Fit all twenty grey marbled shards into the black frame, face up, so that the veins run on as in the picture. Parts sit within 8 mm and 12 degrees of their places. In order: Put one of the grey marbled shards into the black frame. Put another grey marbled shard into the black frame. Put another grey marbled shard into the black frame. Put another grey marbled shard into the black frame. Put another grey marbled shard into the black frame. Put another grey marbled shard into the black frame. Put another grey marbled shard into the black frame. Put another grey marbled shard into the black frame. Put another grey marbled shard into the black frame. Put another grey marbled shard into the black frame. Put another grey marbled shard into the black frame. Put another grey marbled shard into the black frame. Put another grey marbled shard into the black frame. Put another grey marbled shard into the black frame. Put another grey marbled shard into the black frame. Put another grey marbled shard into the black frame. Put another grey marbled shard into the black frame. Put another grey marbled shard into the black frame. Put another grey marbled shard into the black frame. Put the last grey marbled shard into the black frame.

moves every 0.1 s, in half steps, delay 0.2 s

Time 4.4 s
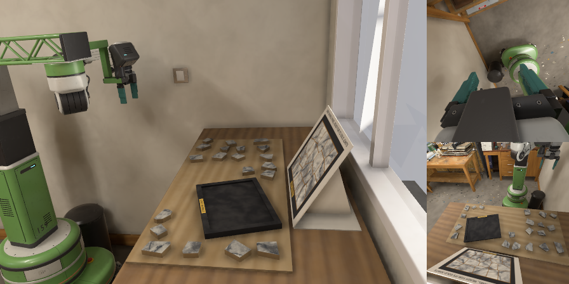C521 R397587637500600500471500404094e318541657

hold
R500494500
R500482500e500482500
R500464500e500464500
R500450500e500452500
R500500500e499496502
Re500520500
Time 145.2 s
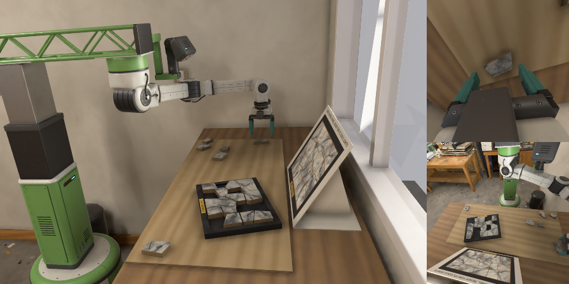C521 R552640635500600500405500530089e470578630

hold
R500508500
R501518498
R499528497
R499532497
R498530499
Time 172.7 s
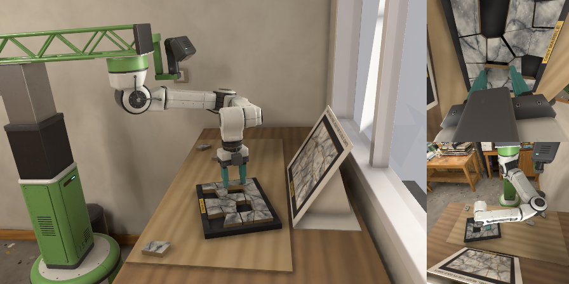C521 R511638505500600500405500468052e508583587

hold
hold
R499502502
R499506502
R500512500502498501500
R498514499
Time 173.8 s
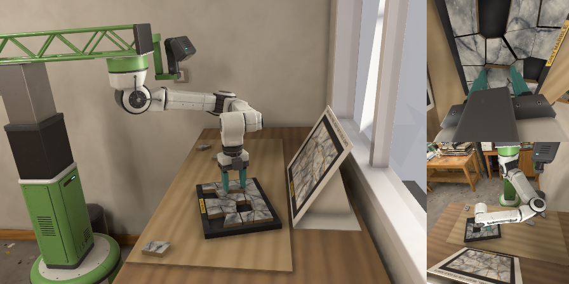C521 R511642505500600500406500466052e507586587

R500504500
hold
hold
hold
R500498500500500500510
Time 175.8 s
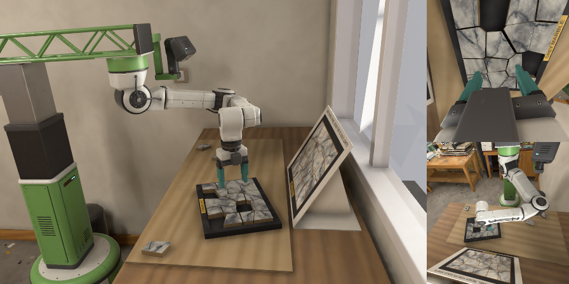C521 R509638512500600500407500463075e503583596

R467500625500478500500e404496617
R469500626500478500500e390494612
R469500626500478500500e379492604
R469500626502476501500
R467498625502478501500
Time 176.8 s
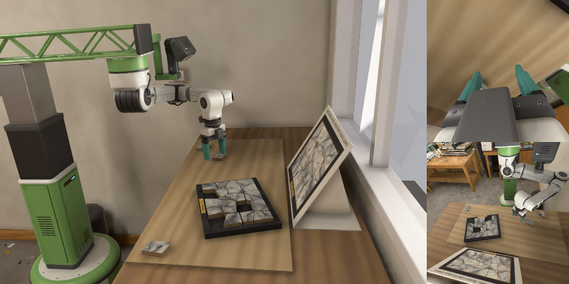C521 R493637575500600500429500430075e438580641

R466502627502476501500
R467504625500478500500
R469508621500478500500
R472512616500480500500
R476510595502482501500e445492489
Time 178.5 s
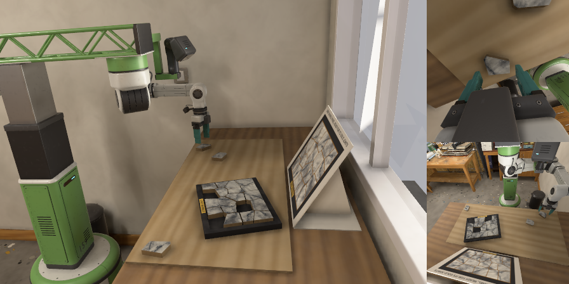C521 R479640628500600500455500411075e398577639

R500530500503500499500
R500528500
R500522500
R500514500
hold
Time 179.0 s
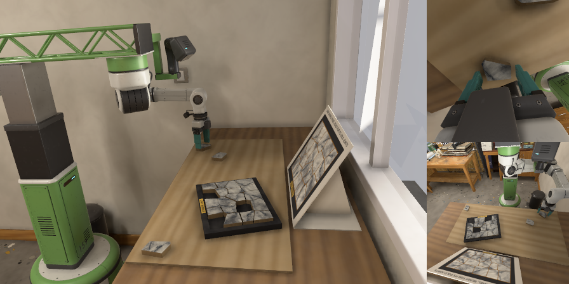C521 R479647628500600501455501411075e398581638

R500502500
R500500500
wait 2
R500498500500500500460
R500498500500500500460
R500500500500498500460
hold
R500500500500500500460
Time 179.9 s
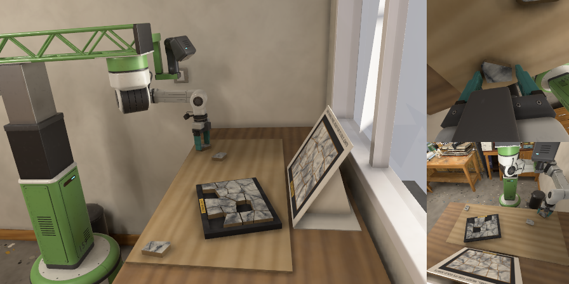C521 R479648628500600501455501410075e398581638

R500498500500502500460
R500498500500500500490
R498500499500500500490
R498488499500500500490
R500468500
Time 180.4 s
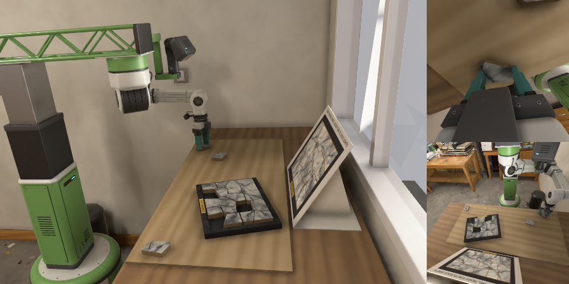C521 R479648628500600501456501410060e398581638

R502454496
R501452489e502472505
R502458470500496500500e508474506
R505468437500492500500e523484507
R510482406500490500500e537496510
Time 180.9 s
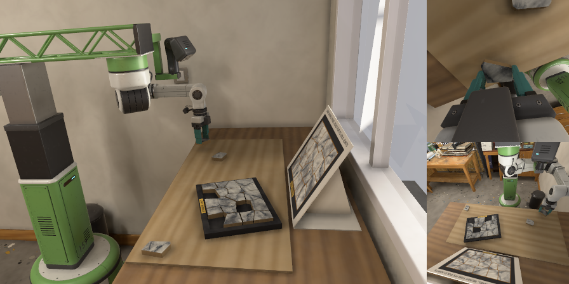C521 R479638625500600501457501410060e398576639

R512492385497488501500
R510498375497486501500
R512500371500484500500
R512500371500484500500
R512500371498486499500e623522498
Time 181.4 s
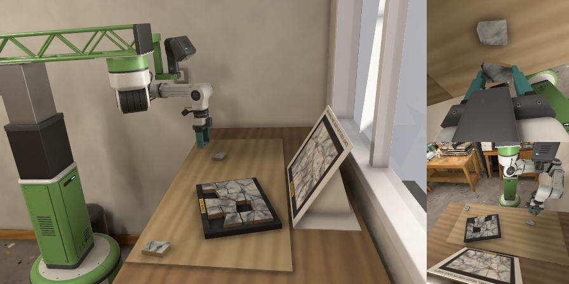C521 R482636596500600501467501405060e414578642

R510498372497486501500
R510498372499484502500
R512500371500484500500
R514500372498484499500e668498440
R512500371498484499500e666488426
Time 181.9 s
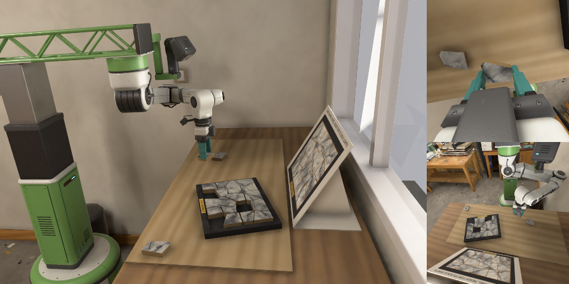C521 R486636563500600501480501402060e451586637

R511498373500484500500e659502406
R512500371500486500500e644522387
R512498371498486499500e625520375
R511500370498484499500e614492374
R511500373498484499500e599476369
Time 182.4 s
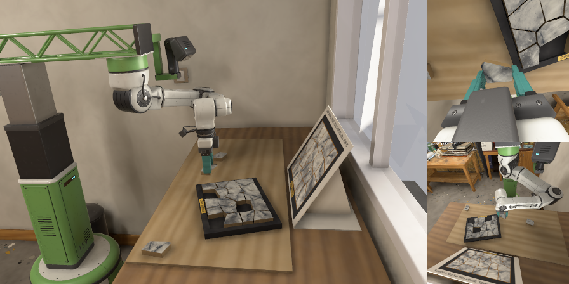C521 R489636530500600501493501400060e491587611

R512498371498486499500e582484367
R512498371498486499500e563500364
R512500371500486500500e550502364
R512502371500486500500e537504368
R513504374498486499500e524504375
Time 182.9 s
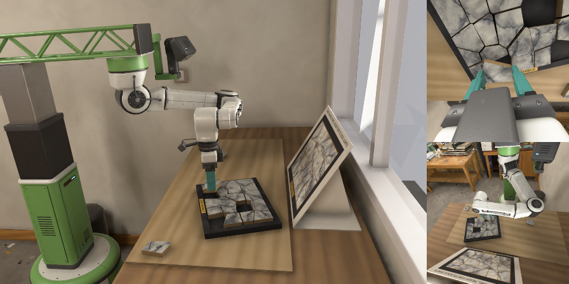C521 R492636497500600501507501400060e511584576

R513506379498484499500e513504383
R511506391498486499500e506500397
R509504412498490499500
R508502441498494499500
R506500467498496499500
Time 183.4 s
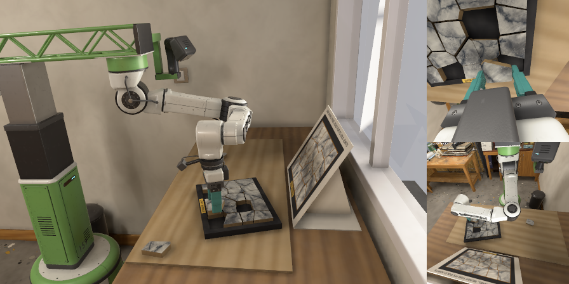C521 R495638467500600501519501402060e515585547

R503500486
hold
hold
hold
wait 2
R500504500
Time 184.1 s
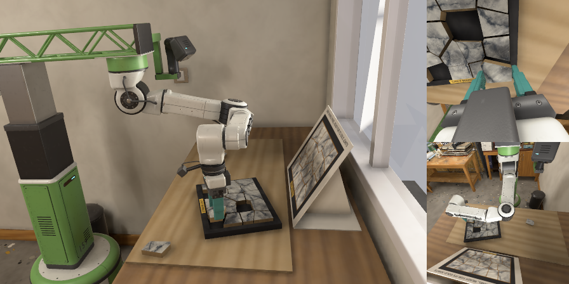C521 R496638463500600500520500402060e515585543

R500508500502500501500
R500512500
R500514500
R500516500
R500516500
R500512500
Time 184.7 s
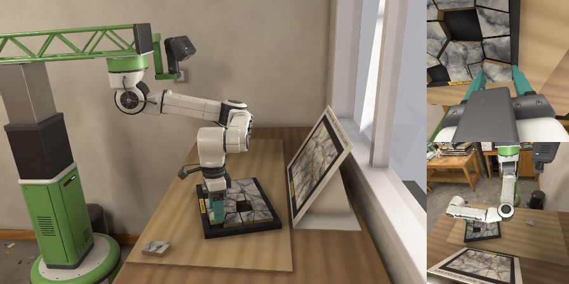C521 R496641463500600501520501402060e514587543

R500510500
hold
R499504502
hold
R498500499
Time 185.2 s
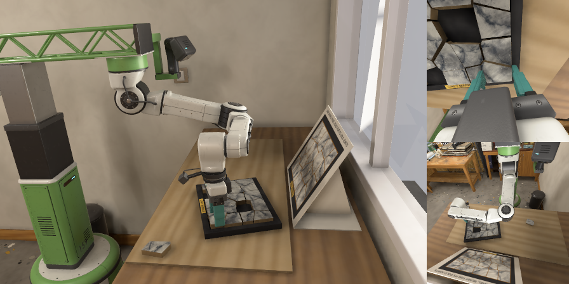C521 R496643463500600501520501402060e514588543

hold
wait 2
R500498500500500500510
R500498500500500500507
hold
hold
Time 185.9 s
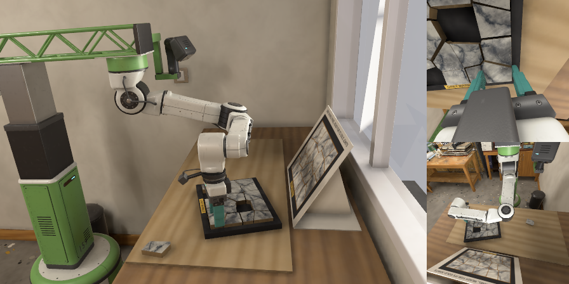C521 R496644463500600501520501402060e514588543

hold
hold
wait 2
R500490500500500500510
R499478502
R497472501500502500500e505480496
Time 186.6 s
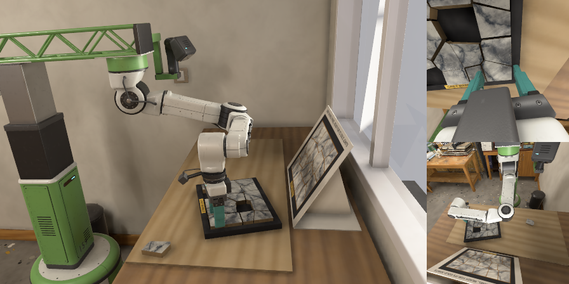C521 R496643463500600501520501402067e514588543

R493474496500508500500e505478494
R485480490500524500500
R473486486500542500500
R464494482500556500500
R457498478500562500500
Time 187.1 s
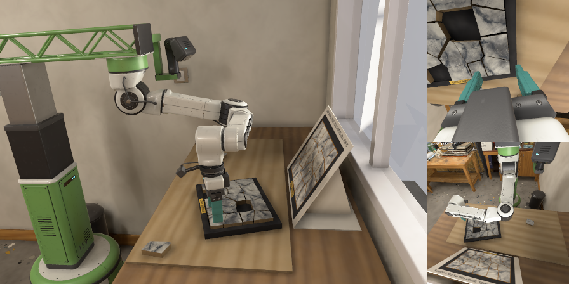C521 R494638462500600501509501400077e515584540

R456500477500566500500e496490464
R456500477500568500500e496486464
R457498478500568500500e494490463
R456500477500566500500e494490463
R456500477500566500500
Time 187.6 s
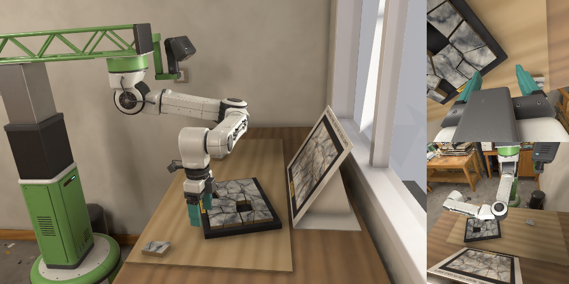C521 R483637456500600501453501412077e514581531

R456500477500566500500
R457498478499568502500
R457498478499568502500
R456498477500566500500e489486461
R456500477500566500500
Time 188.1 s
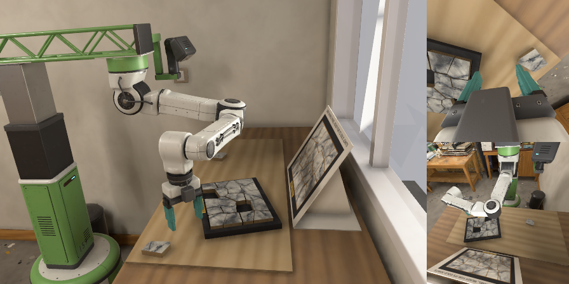C521 R472637450500600500411500454077e511580521

R456502475500566500500
R457506478500566500500
R457510478500566500500
R459512479500562500500e483500464
R466510483500552500500e486494470
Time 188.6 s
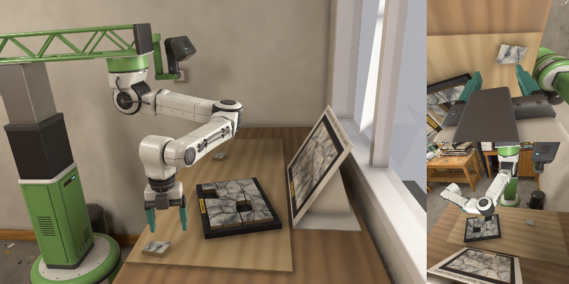C521 R460638444500600500401500512077e507579510

R475506487499540502500
R484502492499524502500
R491500495500512500500
hold
hold
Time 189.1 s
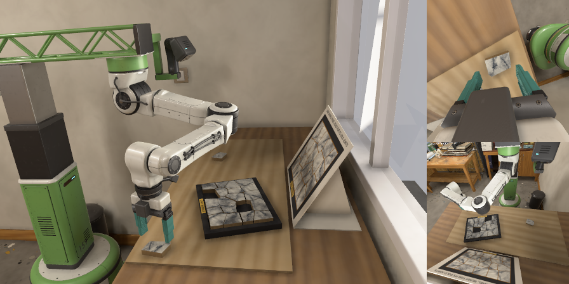C521 R453640440500600500412500547077e504578505

hold
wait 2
R499508502
R499518502
R500528500
R500530500
